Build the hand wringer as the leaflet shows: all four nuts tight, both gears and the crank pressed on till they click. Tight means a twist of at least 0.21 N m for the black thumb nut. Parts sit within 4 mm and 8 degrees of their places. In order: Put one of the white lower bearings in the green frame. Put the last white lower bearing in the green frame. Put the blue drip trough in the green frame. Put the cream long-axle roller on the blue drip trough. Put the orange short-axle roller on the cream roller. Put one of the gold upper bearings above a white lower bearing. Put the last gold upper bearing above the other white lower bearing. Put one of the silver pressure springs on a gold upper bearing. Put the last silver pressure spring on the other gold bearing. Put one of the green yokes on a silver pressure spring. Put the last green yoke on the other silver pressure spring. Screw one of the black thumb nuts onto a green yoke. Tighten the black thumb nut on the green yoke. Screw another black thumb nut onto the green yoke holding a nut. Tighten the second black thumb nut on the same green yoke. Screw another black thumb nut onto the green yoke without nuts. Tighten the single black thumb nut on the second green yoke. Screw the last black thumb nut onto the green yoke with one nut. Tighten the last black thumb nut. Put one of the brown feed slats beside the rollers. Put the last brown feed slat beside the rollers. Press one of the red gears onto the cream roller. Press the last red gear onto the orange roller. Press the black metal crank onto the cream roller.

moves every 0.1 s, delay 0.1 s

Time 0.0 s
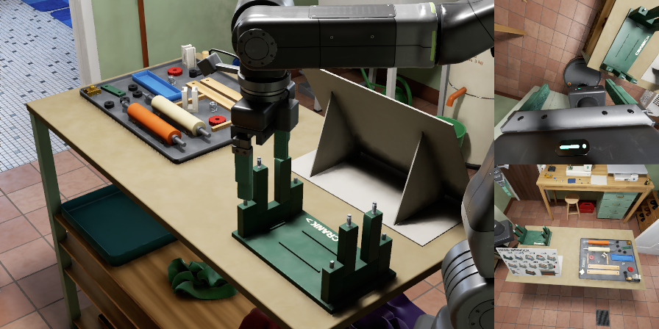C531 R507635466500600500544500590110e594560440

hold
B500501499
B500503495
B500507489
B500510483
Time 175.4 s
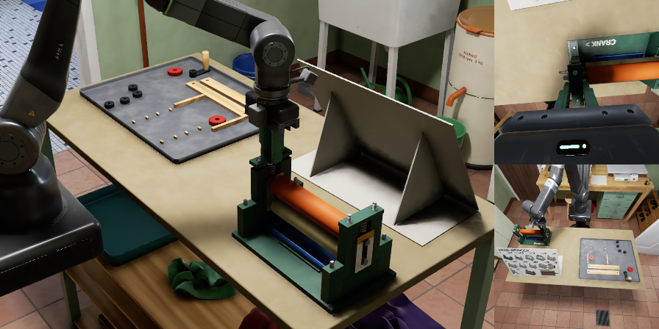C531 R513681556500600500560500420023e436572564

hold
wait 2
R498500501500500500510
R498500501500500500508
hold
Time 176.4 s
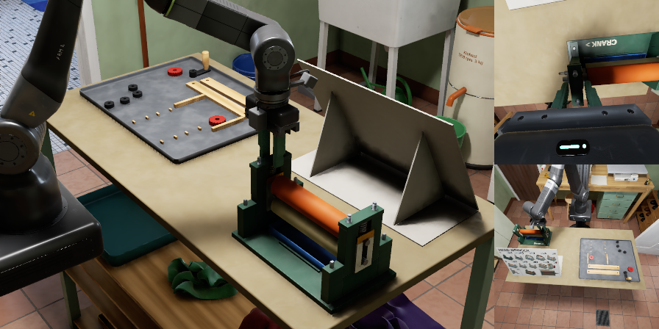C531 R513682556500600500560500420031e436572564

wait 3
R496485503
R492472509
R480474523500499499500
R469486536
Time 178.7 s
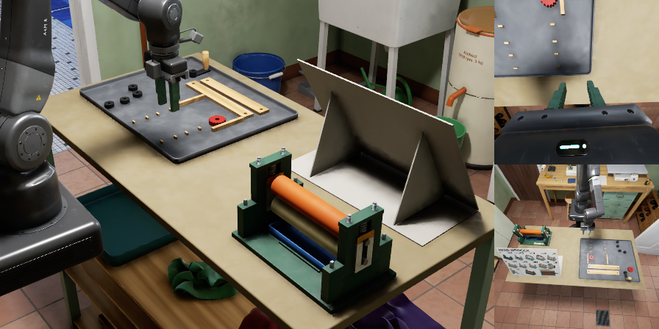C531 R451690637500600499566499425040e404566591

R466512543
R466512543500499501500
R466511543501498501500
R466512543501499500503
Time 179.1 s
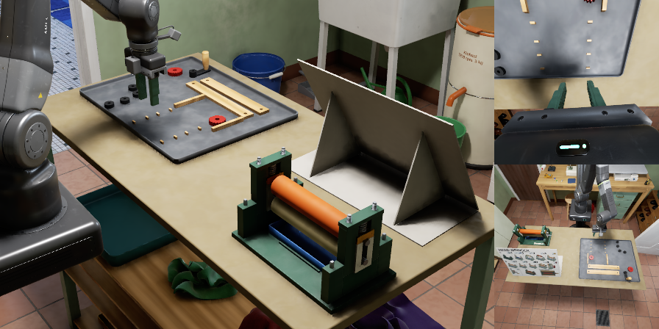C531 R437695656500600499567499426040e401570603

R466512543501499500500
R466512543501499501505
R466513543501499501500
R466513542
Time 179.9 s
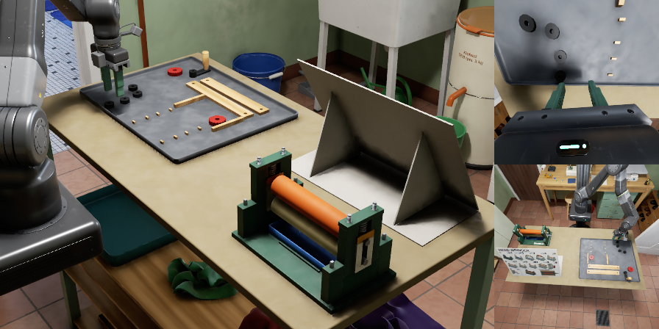C531 R408708693501600499570499428045e389585629

R487514516
R495512505
R500506500
R500501499
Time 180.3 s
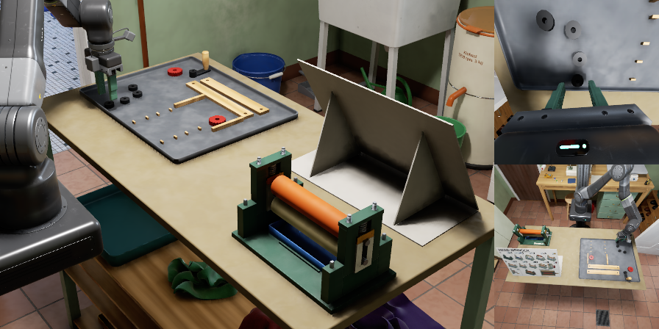C531 R405713698500600499570499428045e387590634

R500499499
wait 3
R501499498
R502499497
hold
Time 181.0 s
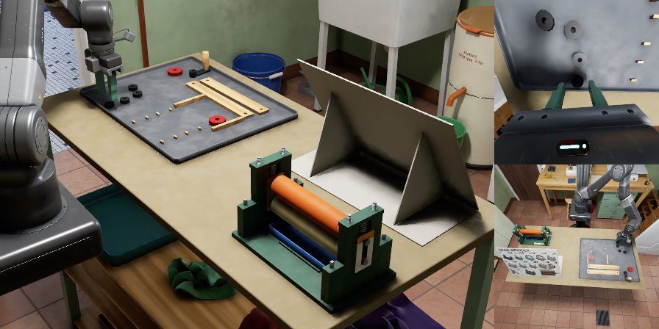C531 R405713698500600499570499428045e387589634

hold
hold
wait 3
R500510499
R500520499
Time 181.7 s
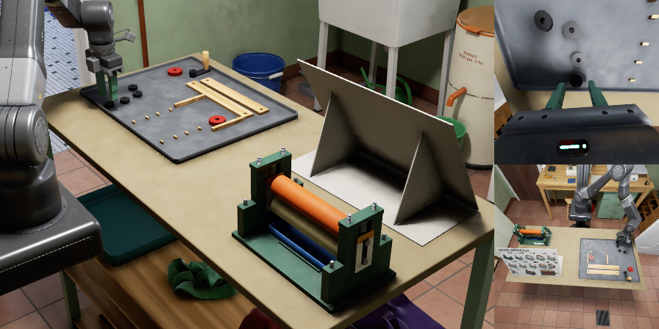C531 R405713697500600500570500428045e387590635

R500518499
R500510499
hold
hold
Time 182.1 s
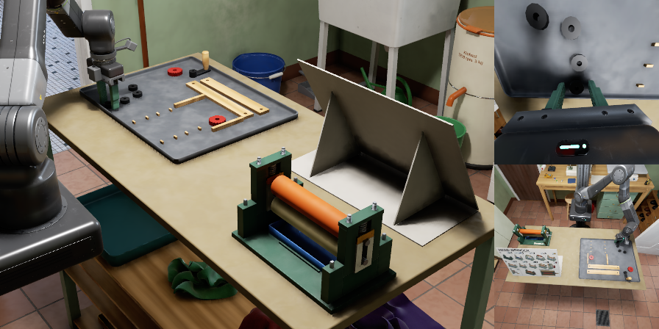C531 R405720697500600499570499428045e387593637

R500499499501500500460
R500499499501500500460
R500499499500500500460
hold
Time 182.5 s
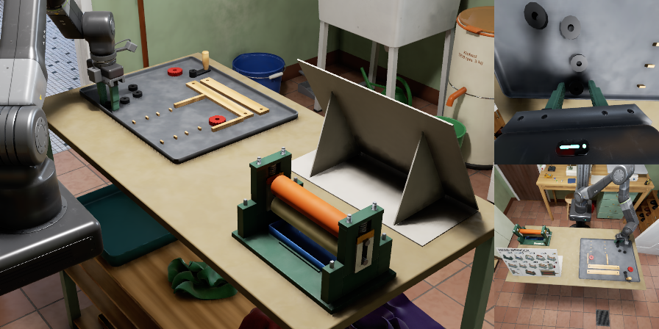C531 R405720697500600500570500428045e387593637

R500500499500500500461
hold
hold
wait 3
R503485495500497500500
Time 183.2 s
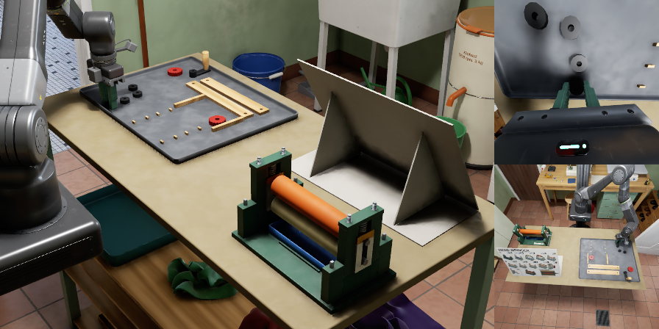C531 R405720698500600500570500428026e387593637

R507472488500494500500
R517470474500489500500
R526475463500485500500
R531479457500484500500
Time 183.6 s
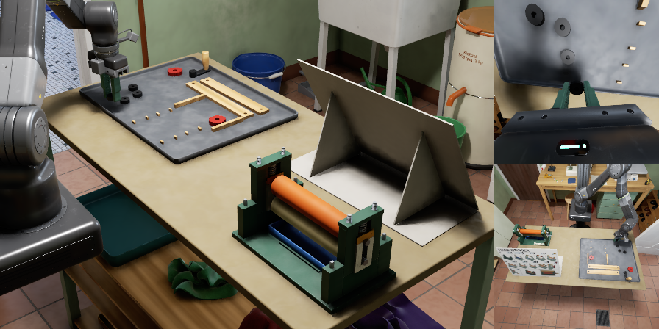C531 R412709688500600500580500440026e391584627

R532482455500483500500
R532484455499483500500
R532485455499483500500
R532486455500483499500
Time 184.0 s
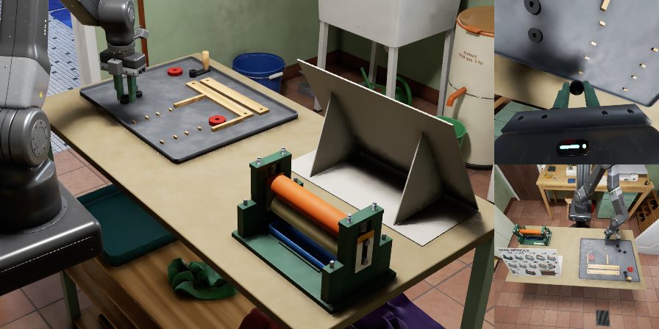C531 R426702668499600500593501462026e397575613

R532486455500482499500
R532486454499482500500
R532486454499483500500
R533486455500483499500
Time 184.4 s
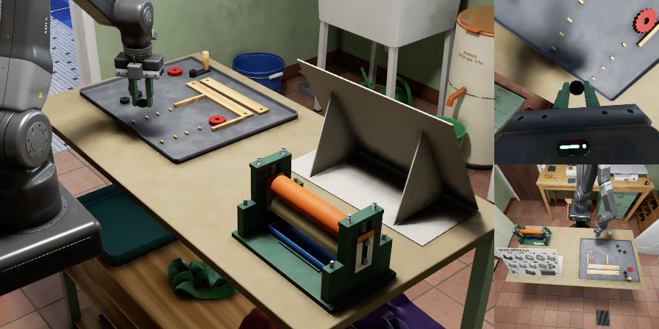C531 R439696648499600500599501488026e402569599

R533486455500483499500
R532487455499483500500
R532487455499483500500
R533486455500483499500
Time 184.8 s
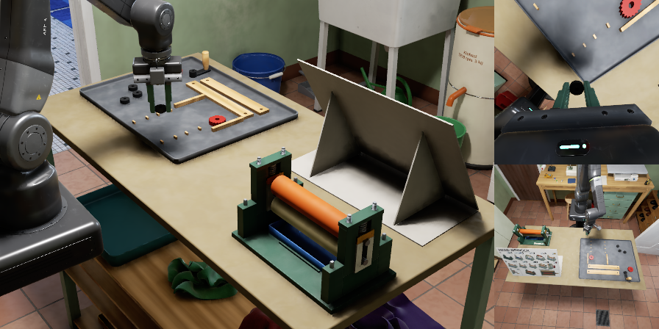C531 R453691629499600501599501514026e405565587

R533486455500483499500
R533486455499483499500
R533486455499482499500
R533487455499482499500
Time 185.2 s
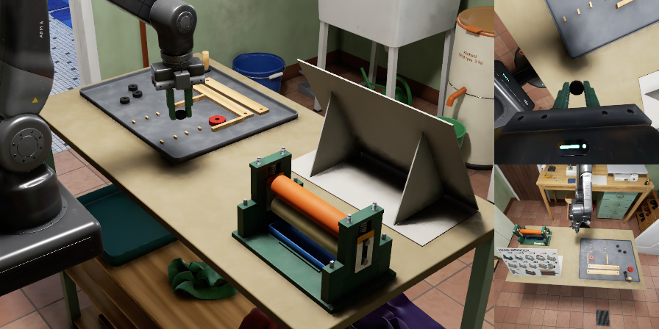C531 R468684606500600501590500543026e406563577

R533487455499483500500
R533486456499483500500
R533486455499483499500
R533486455499483499500
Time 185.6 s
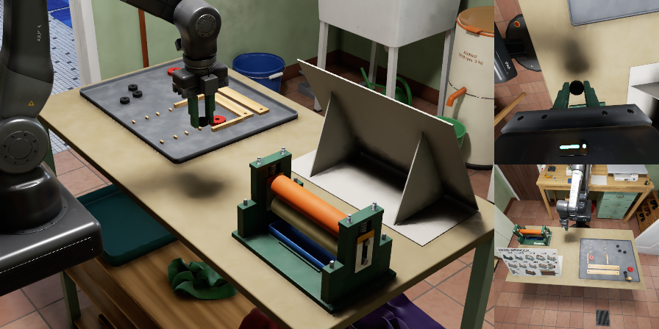C531 R480679589500600501579500562026e410563571

R533486455500483500500
R533487455500483500500
R533488455499483499500
R533489455499483499500
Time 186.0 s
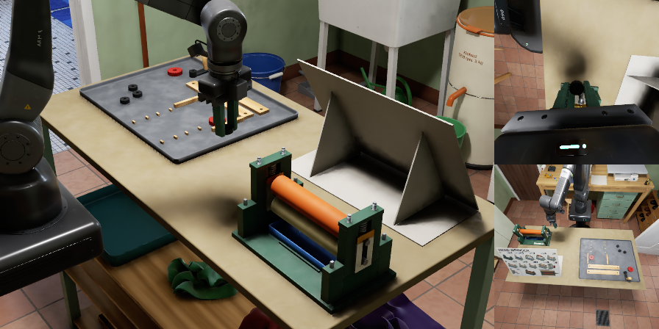C531 R494674569500600501560500580026e416564566

R532490457499483500500
R528494462499485500500
R522499470500488499500
R512504482500493499500
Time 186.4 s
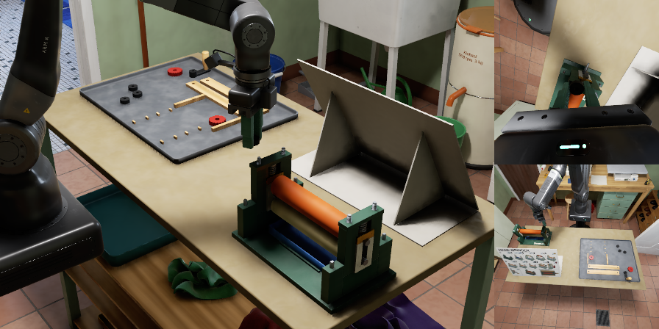C531 R506671552500600501541500591026e426567562

R504508493
hold
R499502501
hold
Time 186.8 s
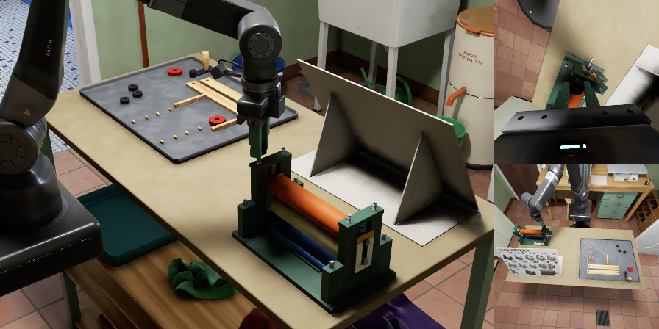C531 R507674550500600500539500592026e428568562

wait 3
R498499501
R498499502
hold
hold
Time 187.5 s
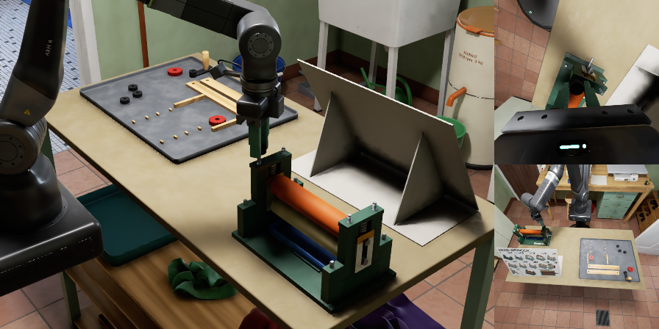C531 R507674551500600500539500592026e428568562

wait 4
R498502500
R498505500
R498507501
R499507501
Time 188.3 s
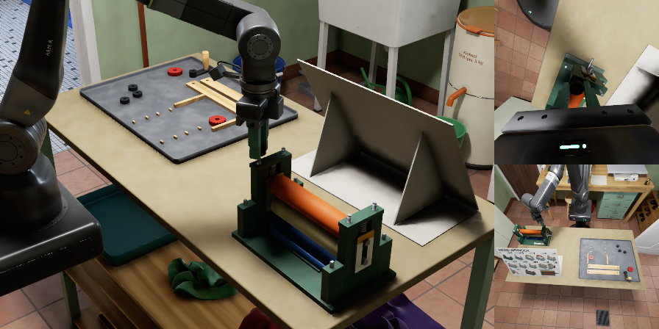C531 R507675551500600500539500592026e429568562

R499507500
R499506500
hold
hold
